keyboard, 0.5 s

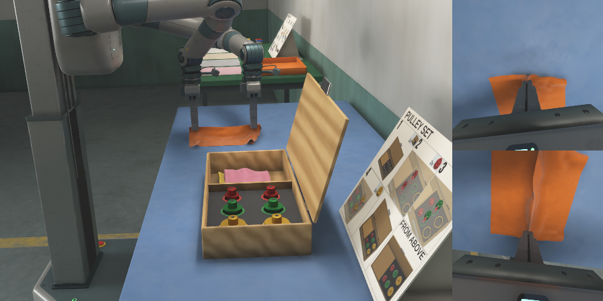R -135 539 1798, 0 100 0, 2 0 -100, 2. L 79 540 1803, 0 100 0, 1 0 -100, 2. Base. Camera 1379, -1 33 94, 100 4 0

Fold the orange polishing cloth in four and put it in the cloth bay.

R> a2 r49 w3 x2 L> a2 r49 w3 x2
